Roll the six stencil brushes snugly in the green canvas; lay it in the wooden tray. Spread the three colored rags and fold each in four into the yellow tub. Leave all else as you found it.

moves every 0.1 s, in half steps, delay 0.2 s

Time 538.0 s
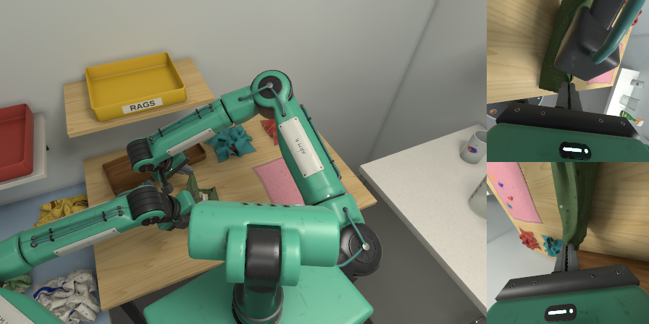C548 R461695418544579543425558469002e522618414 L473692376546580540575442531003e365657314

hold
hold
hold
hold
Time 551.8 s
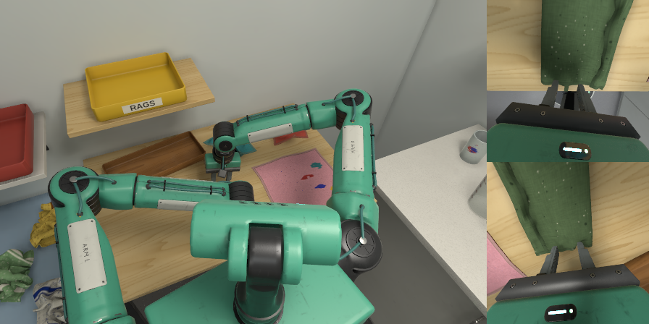C548 R484718422490599496402489482038e579640426 L495717369490599502598510517037e412641355

R500504498500500500504 L500504498
R500510498 L500510496500498500500
R498512498 L500512496
R498512498e492502502 L500512496
R498510498502502500500e490498500 L500514496
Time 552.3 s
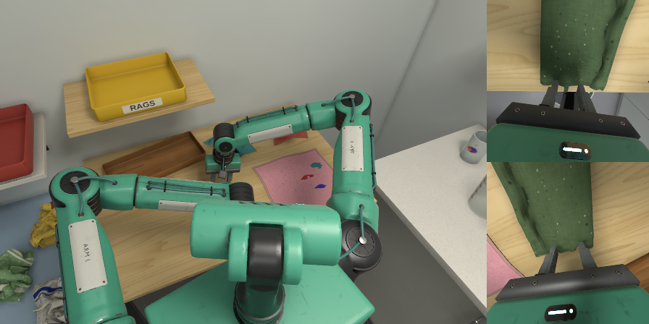C548 R484720422490599496402489482042e579641426 L495719369490599502598510518037e412642355

R498508500 L500512496498500502500
R500506498
L500500498500500500500
hold
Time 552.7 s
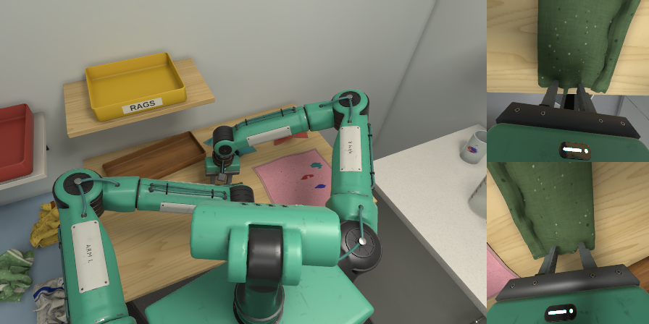C548 R483722423490599497402489483042e578641427 L495722369489599501598511517037e412644355

hold
hold
R500500498 L500500498
R500502498 L500502498
R500502498 L500504498
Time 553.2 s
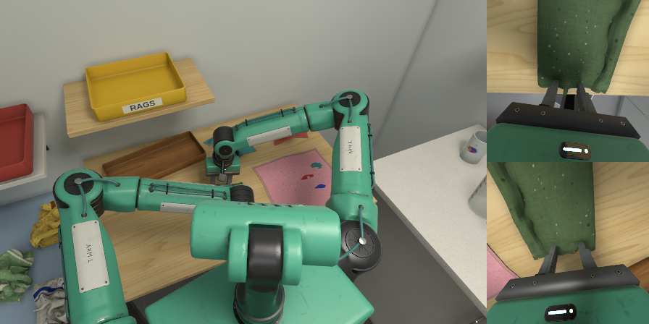C548 R483723423490599497402489483042e578641427 L495722369489599501598511518037e412644355

R498502496
R498504496 L498502496
L498504496
R500502498 L500504498
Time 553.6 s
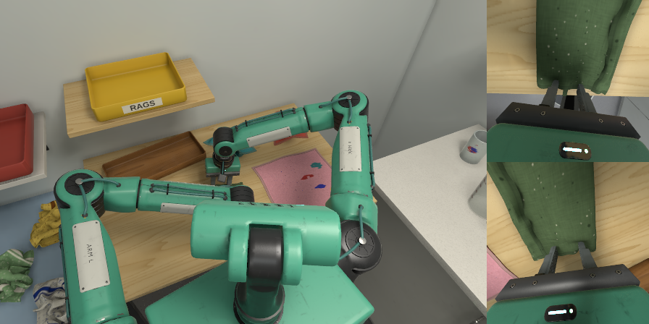C548 R483724422490599497402489483042e578642427 L495723369489599501598511518037e413644355

R500502498 L500504498
R500504498 L500504496
L500504496
R500502496 L500504498
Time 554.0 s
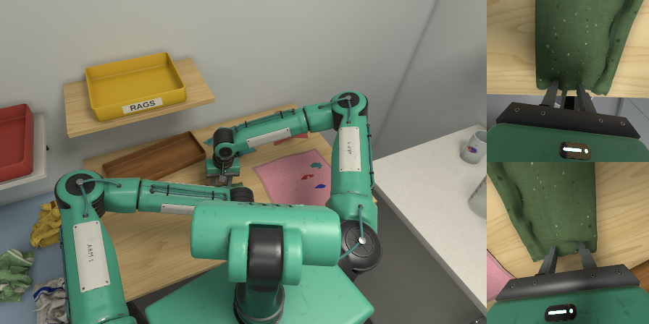C548 R483725423490599497402489483042e578642427 L495724369489599501598511518037e413645356

R500504496
R500504498 L500502498
R500502498 L500504496
R500502498 L498504496
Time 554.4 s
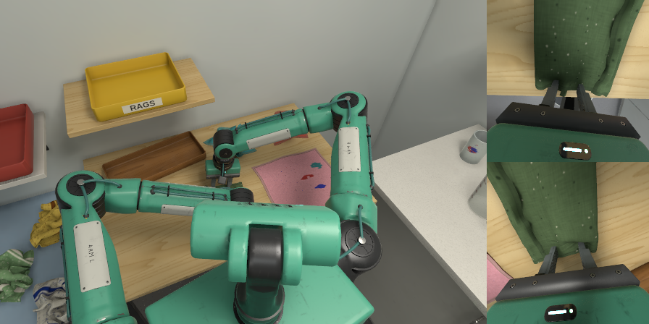C548 R483726422490599497402489483042e578643427 L495725369489599501598511518037e413646356

R500504496 L498504496
R500504496 L500504498
R500502498
R500502498 L500502498
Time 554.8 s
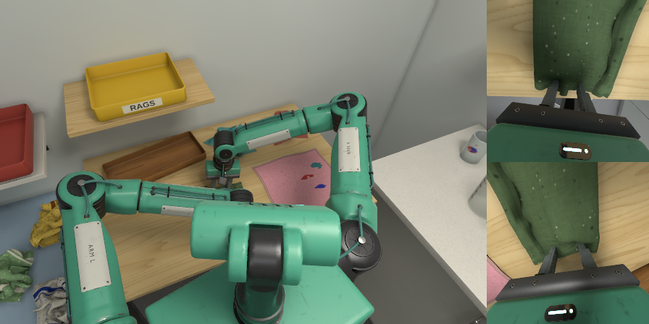C548 R483727422490599497402489483042e577644427 L495726369489599501598511518037e413646356

R498504498 L500504496
R500498498 L500498498
hold
hold
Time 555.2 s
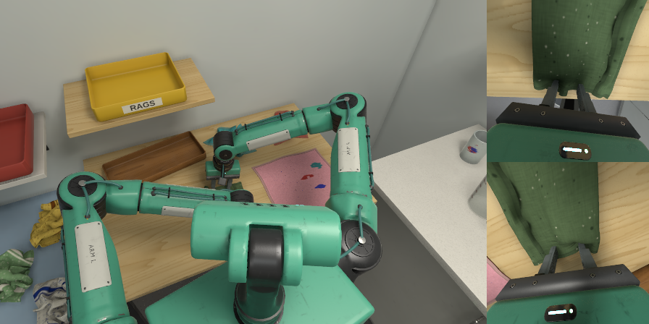C548 R483727423490599497402490483042e577644427 L495727369489599501598511518037e413647356

hold
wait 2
R498498496
R498500496 L498500496
hold
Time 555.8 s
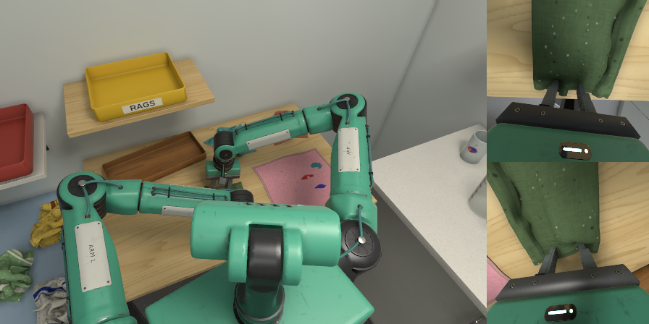C548 R483727423490599497402489483042e577644427 L495727369489599501598511518037e413647356

L500502496
L500502498
hold
hold
R500500498500500500497 L498502498500500500497
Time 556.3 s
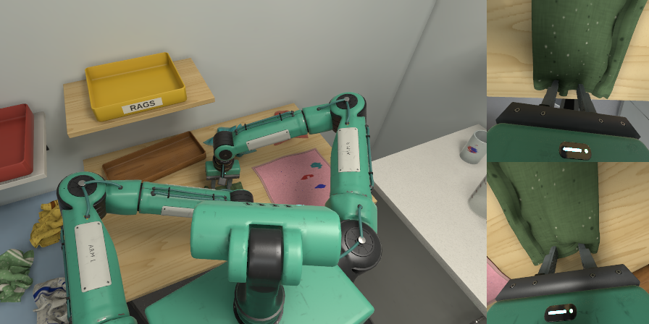C548 R483727423490599497402490483042e577644427 L495727369489599501598511518037e413647356

R498502498500498502500
R498502496500498502497 L498502496502500502497
R498500496498500502497 L496502498502500504500
R496500496498500502500 L496500498500500504497
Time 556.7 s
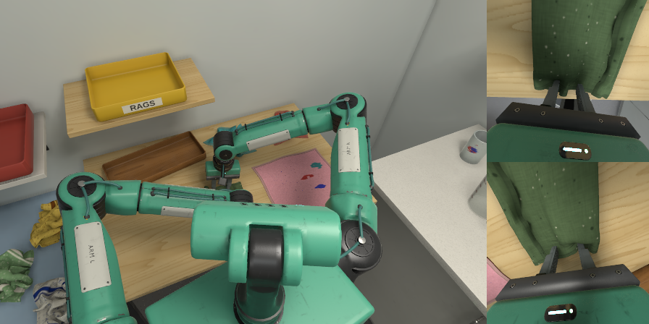C548 R483727423489599497402489483039e577644427 L495727369489599501598510518031e412647356

R496500498500500502497 L496502496
R496502498500500502500 L496502496498500502497
R498500496500500504497
R498500496 L498502498500500504497
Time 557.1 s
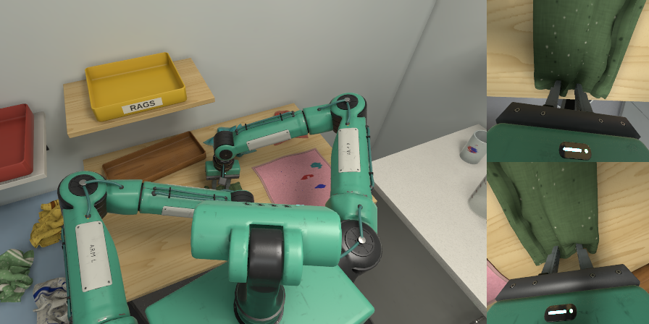C548 R483727422489599496402488483034e577644427 L495727369488599502598512518025e413647356

R496502496500500502497 L498502498
R496502496498500502500 L496502496500500504497
R496500498498500504497
L496500498498500502497
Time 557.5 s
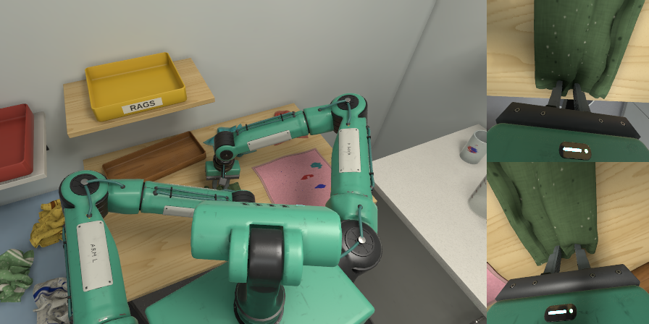C548 R482727422487599496402487483028e578645427 L494727369486599501597514517020e414646356

R498500496500498502497 L496502498
R496502496500498502500 L496502496500500502497
R496500496500500502497 L496500496500500504500
R498500496500500502500 L496502496500500504497
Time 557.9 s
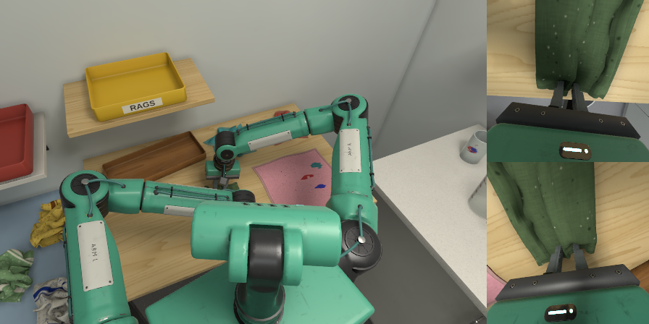C548 R482727422485599495403485482022e579645427 L494727369485599501597515517014e414646356

R498500496500500504497 L496502498
R496502496 L496500498500500502497
R496502498498500502497 L496502496
R496500498498500502500 L496502496500500504497
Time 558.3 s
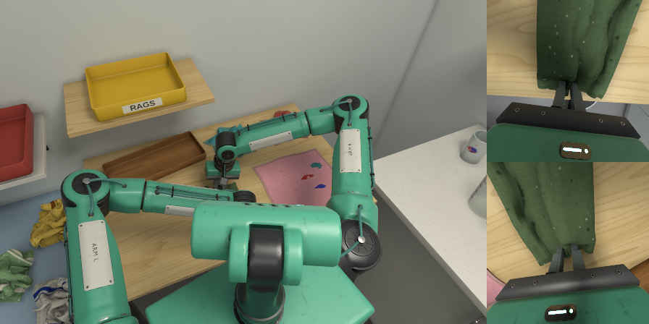C548 R482727422483598496403483482016e579646427 L493727369483599501597517517008e415646357

R496500498500500502497
R496502496500500502500 L498502498498500502500
R498500496500500502497 L496502496
R498502498500500504500 L496502496500500502500
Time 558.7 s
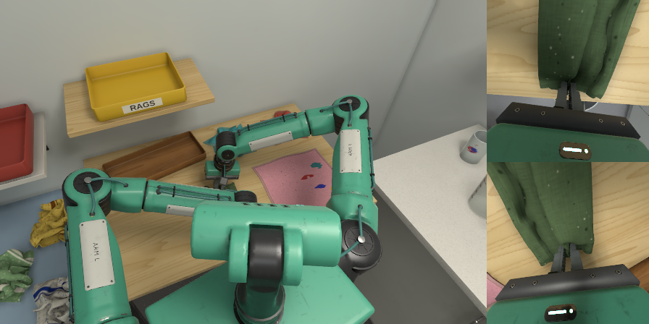C548 R481727422482598495403482482010e579646427 L493727369481598501597519517005e416645357

R496500498500500504497 L496502496500500502507
L498502496500500502500
hold
R498502498 L498500498
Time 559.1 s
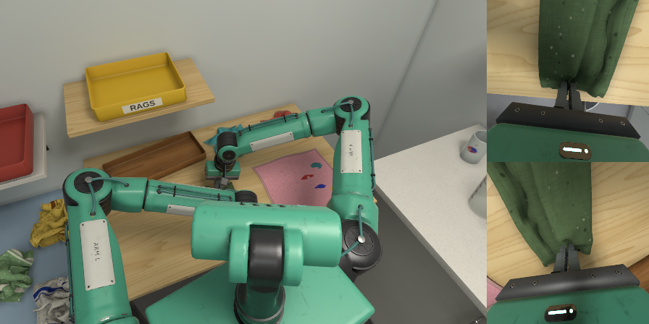C548 R481727422480598495404479482004e580647427 L493727369479598500596520517005e416645357

hold
R498500498500500500507
hold
hold
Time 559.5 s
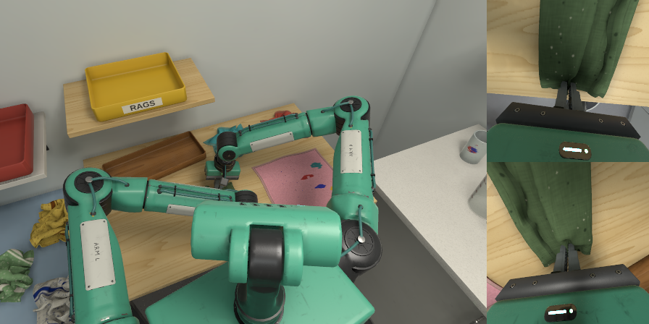C548 R480727422480598495404479482004e580647427 L492727369479598500596521517005e416645357

hold
hold
R500498498500500500512 L498498496500500500511
R500496498 L498496496
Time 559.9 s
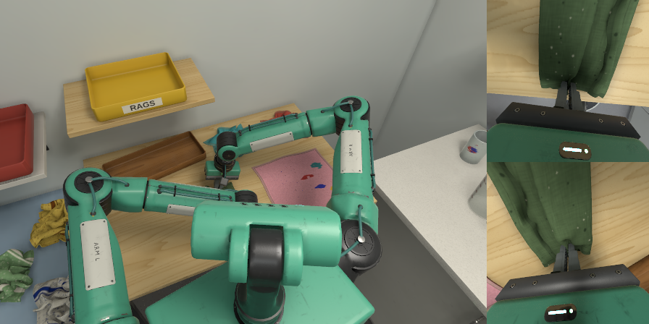C548 R480727422480598495404479482004e580647427 L492727369479598500596521517005e416645357

R500498498 L500496498
hold
hold
hold
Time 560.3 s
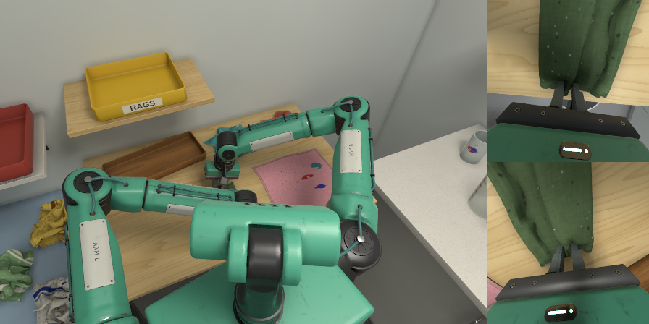C548 R480727422480598495404479482016e580647427 L492726369479598500596521517016e416645357

R500488498500502498500 L500490496502500498500
R502476498500502494500 L502480496504500496500
R504470498500500490500 L506472498504500492500
R508468500499500488500 L510468500504502490500
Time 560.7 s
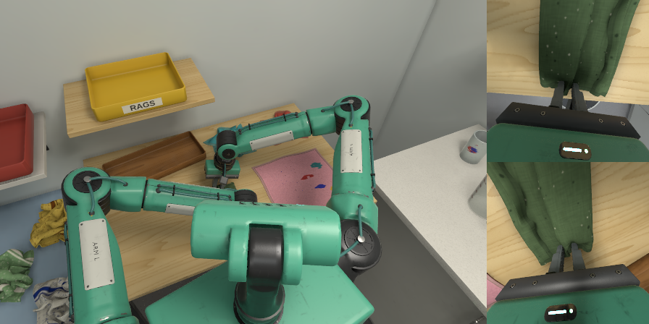C548 R480726422481598495403480483016e580646427 L492725368480598501597520517016e416644357

R514472499499500484500 L514472503505502486500
R522478497499500480500 L518478509507500482500
R528482493499500480500 L521484515507500482500
R530486491501500482500 L521488517507500484500
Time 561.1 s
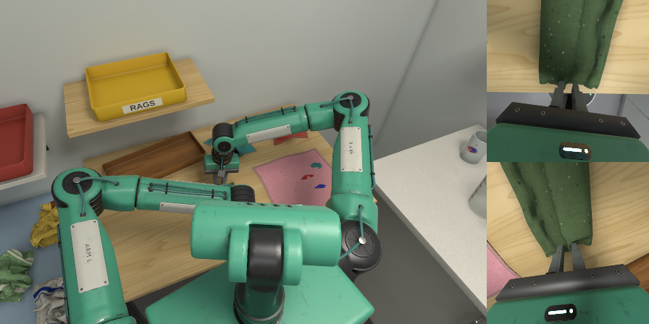C548 R483720422491599494402490483016e578642427 L495719369489599504598510517016e412642355

R527492489501500486500 L521492515505500486500
R520496491500500490500e494486498 L515494511504500490500
R510498494e496494500
Re496498500
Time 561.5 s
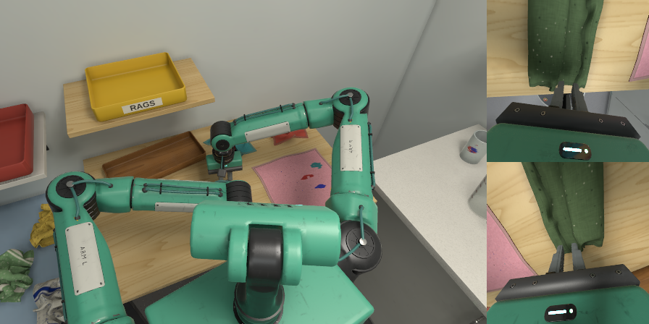C548 R489718421503600494401502483016e577639426 L500717373501600508598498517016e409645354

L500500498502500500500
R500498498
hold
R500498496500500500540 L500498498500500500540
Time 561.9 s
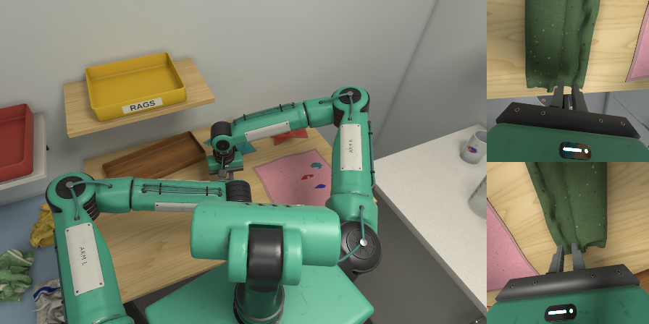C548 R490718421504600493401503483016e577638426 L500717374502600509598497517016e409645354

R504498492500500498540 L504500502500500498540
R511500487500500494532 L508502508502500496534
R517502483500500492500 L511502515504500492500
R521502479500500490500 L513502519504500490500
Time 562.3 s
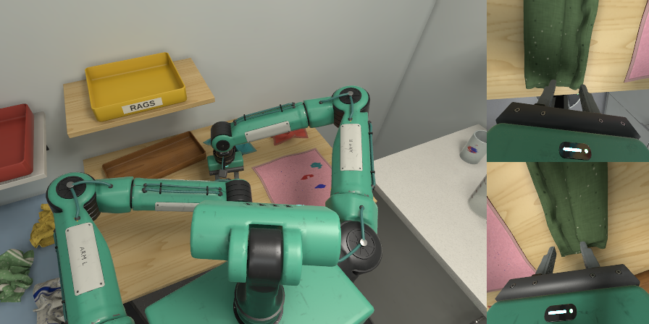C548 R491718420505600493402504483056e577638426 L501717375503600509598496517056e409645354

R521502477500500490500 L513504521504498492500
R519502479500500490500 L513504519504498492500
R515502485 L511502513502500494500
R511500487500500496500 L508500510502500496500
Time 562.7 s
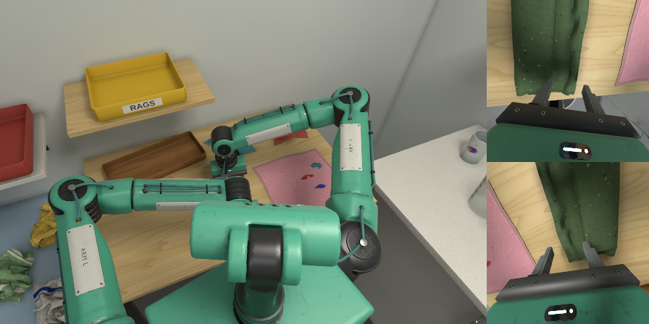C548 R495719416512599493402511483060e577638426 L504718379509599512598489518060e409648354

hold
R502498496500500498500
hold
hold
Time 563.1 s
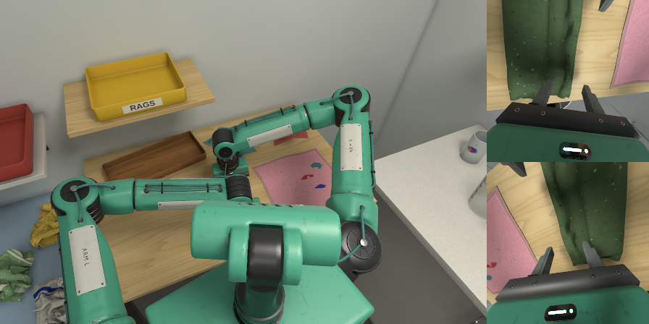C548 R497719414515599493402514483060e577637426 L505718381511599513598487518060e409650355

R500504498 L502504498
R502510498 L506510500e506506504
R506516498 L510516500500502498500e506508504
R508520498 L512520499
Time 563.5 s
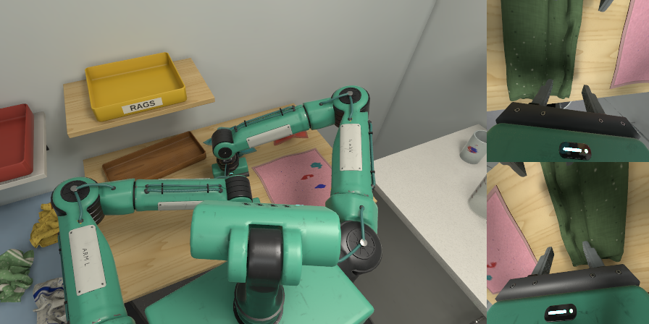C548 R497720414515599492402514483060e577638426 L505719381511599513598487518060e410650355

R508522498 L510520500
R506518500 L508518500
R506514500 L506514500
R504508498 L504510498
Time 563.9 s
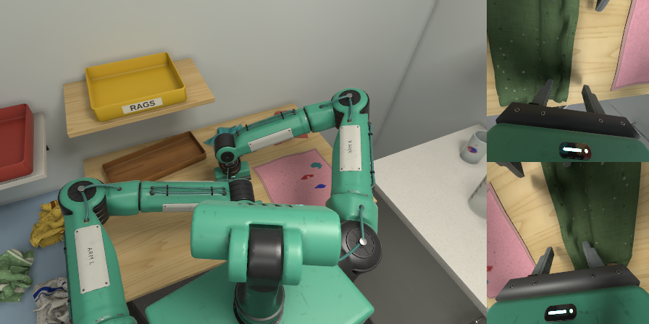C548 R499724415516598492402514483060e578640426 L508724382512598512598486517060e412652356

R502504498
hold
hold
hold
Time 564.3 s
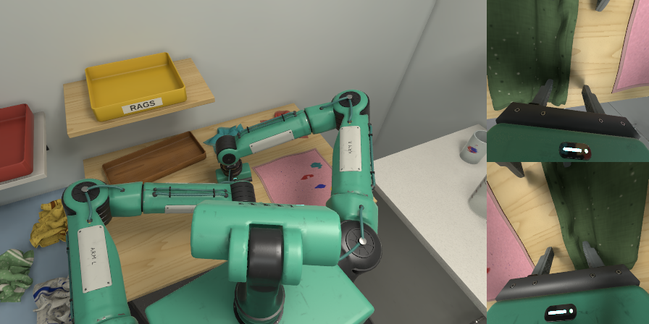C548 R500726415515599492402514483060e579641426 L509726382512598512598486517060e413654356

R502498498 L502498498
R504498498 L504498500
R508498498 L508500500
R510498498 L510500500
R512498499498500500500 L512498499
R512498499 L510498500
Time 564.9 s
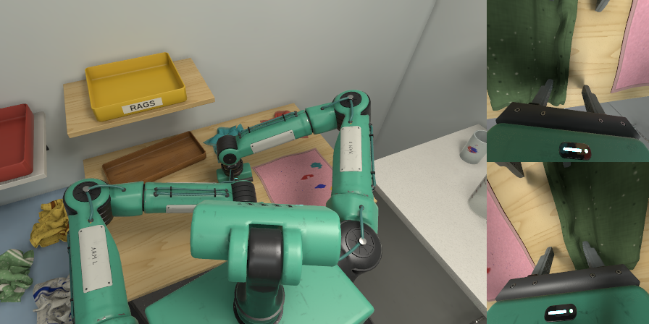C548 R501726415515599492402514483060e580641426 L510726382512598512598486517060e414654357

R512498499 L510498500
R510498500e504494498 L510498500
R510498500e504494498 L512498497
R510496500 L512498497
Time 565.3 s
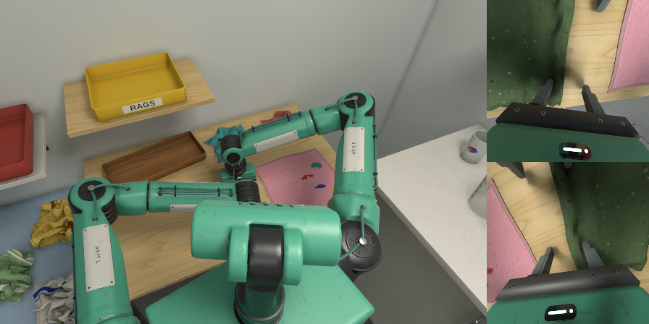C548 R503726415515598491402514483060e583642426 L512726383512598512598486517060e416654358

R510496500 L510498500
R510498500 L510498502
R510498500 L510498500
R510496500 L510496500
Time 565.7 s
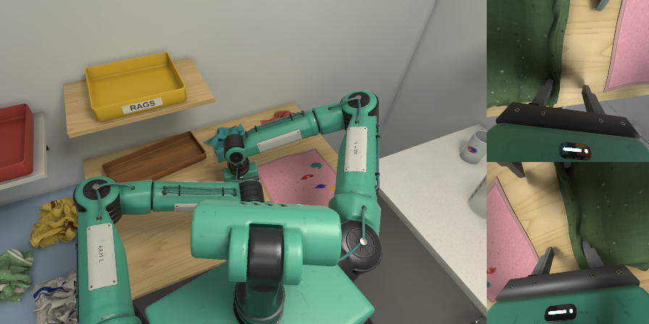C548 R506726416515598491402514483060e585641425 L515726383512598512598486517060e418655359

R510494500 L510494500
R510494498 L508494498
R506494498 L506496498
R504496498 L504496498
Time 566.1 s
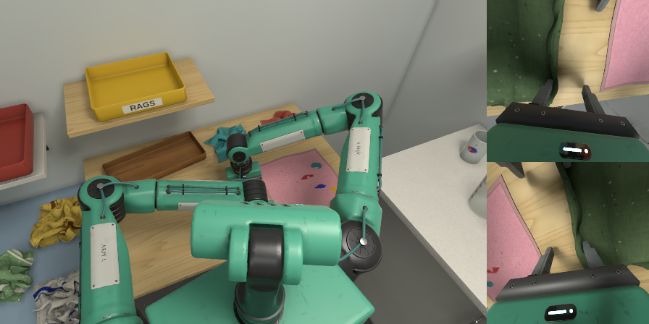C548 R508726416515598491402514483060e587641424 L517725384512598512598486517060e420655359

hold
L500498498
hold
hold
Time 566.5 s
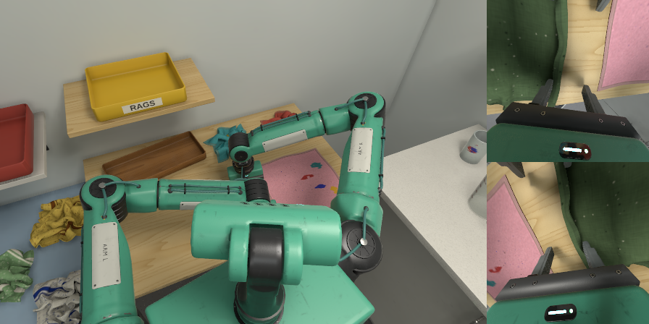C548 R509725416515598491402514483060e588641424 L518725384512598512598486517060e421654360

hold
R502496498 L502498498
R506496498 L506498498502498502500
R508496500 L508498500
R510498500502498500500 L510498500
R512498499 L508498500
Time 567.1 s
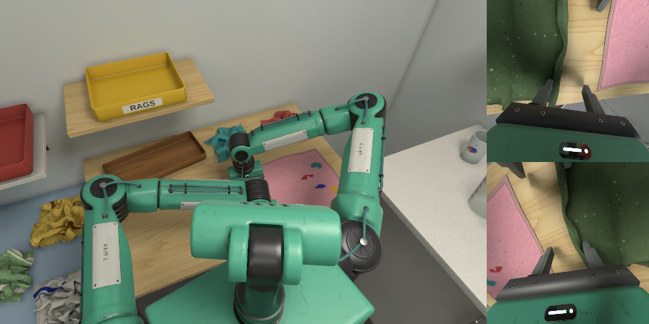C548 R510725416515598491402514483060e589641424 L519725384512598513597486517060e422654360

R512498499 L508498498
R512496499 L510498498
R510496500 L510498500
R510498502 L510498500
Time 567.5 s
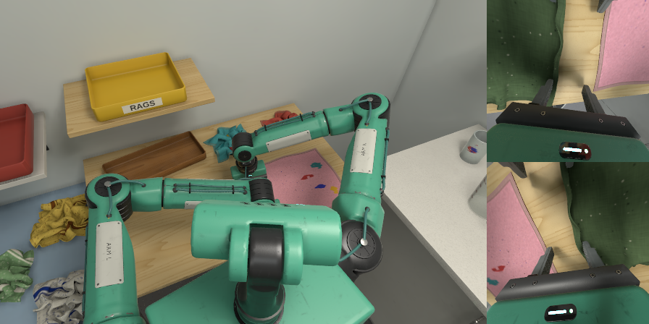C548 R512725417515599492403514482060e592641423 L521725384511598513597486518060e424654361

R512500501 L508500500
R512500499 L508500500
R510500498 L508502500
R510500500 L510502500
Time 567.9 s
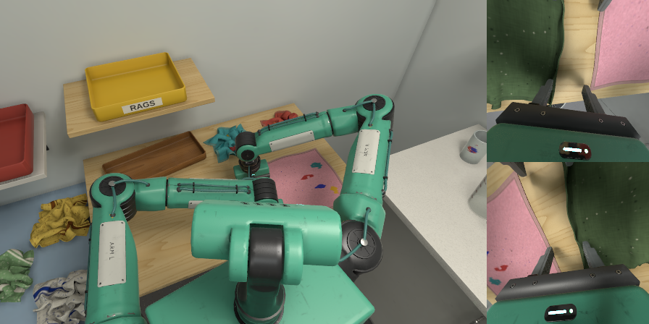C548 R515725418515599492403514482060e594642422 L523725385511598513598486518060e426655361

R510502500 L510502500
R510502500 L508500498
R510500500 L506500498
R508500498 L506500500
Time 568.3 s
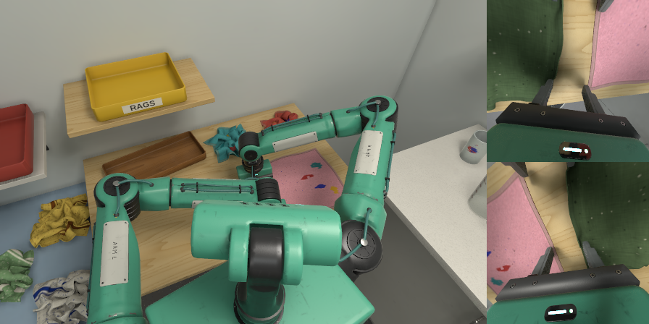C548 R517726418515599492403514482060e597643421 L525725385511598513598486518060e429655362

R504500498
R502498498 L502498498
hold
hold
